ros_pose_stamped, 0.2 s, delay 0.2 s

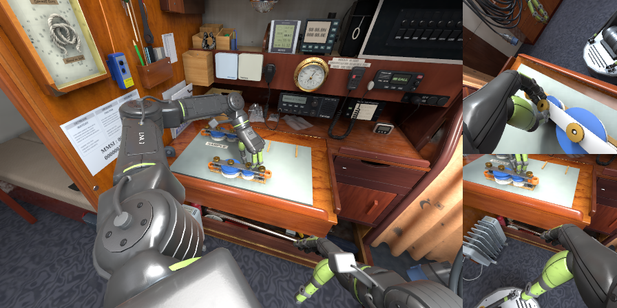R 281 141 64, -42 30 -86, 73 67 -12, 96, tips 15 -12 123, 21 106 124, 4 106 125, -13 107 122, -28 104 102. L 380 485 73, 1 0 -100, -22 97 0, 17, tips 15 -31 124, 23 -64 125, 6 -63 124, -10 -43 56, -22 -42 51. Base. Head 59 38. Camera 64 78 527, 40 67 -62, 86 -51 0
right_pose: {position: {x: 0.2814, y: 0.1412, z: 0.0636}, orientation: {x: -0.402, y: -0.876, z: -0.051, w: 0.262}}
right_gripper: {position: 0.0960}
right_thumb: {thumb_x: 0.0150, thumb_y: -0.0120, thumb_z: 0.1231}
right_index: {index_x: 0.0211, index_y: 0.1057, index_z: 0.1242}
right_middle: {middle_x: 0.0040, middle_y: 0.1063, middle_z: 0.1253}
right_ring: {ring_x: -0.0125, ring_y: 0.1067, ring_z: 0.1216}
right_little: {little_x: -0.0281, little_y: 0.1044, little_z: 0.1022}
left_pose: {position: {x: 0.3796, y: 0.4849, z: 0.0728}, orientation: {x: -0.112, y: 0.994, z: 0.002, w: 0.005}}
left_gripper: {position: 0.0172}
left_thumb: {thumb_x: 0.0155, thumb_y: -0.0309, thumb_z: 0.1238}
left_index: {index_x: 0.0232, index_y: -0.0635, index_z: 0.1249}
left_middle: {middle_x: 0.0061, middle_y: -0.0627, middle_z: 0.1241}
left_ring: {ring_x: -0.0101, ring_y: -0.0425, ring_z: 0.0560}
left_little: {little_x: -0.0220, little_y: -0.0421, little_z: 0.0508}
base: {forward: 0.0000, left: 0.0000, turn_left: 0.000}
head: {pan: 1.037, tilt: 0.672}

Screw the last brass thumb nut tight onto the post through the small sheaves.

right_pose: {position: {x: 0.2826, y: 0.1410, z: 0.0632}, orientation: {x: -0.402, y: -0.875, z: -0.051, w: 0.263}}
left_pose: {position: {x: 0.3814, y: 0.4830, z: 0.0735}, orientation: {x: 0.101, y: 0.995, z: 0.000, w: 0.002}}
left_gripper: {position: 0.0027}
left_thumb: {thumb_x: 0.0153, thumb_y: -0.0333, thumb_z: 0.1228}
left_index: {index_x: 0.0233, index_y: -0.0625, index_z: 0.1244}
left_middle: {middle_x: 0.0061, middle_y: -0.0622, middle_z: 0.1237}
left_ring: {ring_x: -0.0102, ring_y: -0.0427, ring_z: 0.0559}
left_little: {little_x: -0.0216, little_y: -0.0421, little_z: 0.0506}
base: {forward: 0.0000, left: -0.0001, turn_left: 0.000}
